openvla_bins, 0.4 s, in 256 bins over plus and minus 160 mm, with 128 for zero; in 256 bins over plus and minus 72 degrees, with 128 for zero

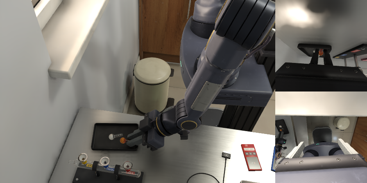R -22 -405 880, 1 66 75, 9 -75 66, 110. L -19 155 873, -71 42 57, -9 75 -66, 15. Camera 777, -1 -66 -75

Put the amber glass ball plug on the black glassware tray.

128 128 128 128 128 128 255 129 112 109 128 128 128 34
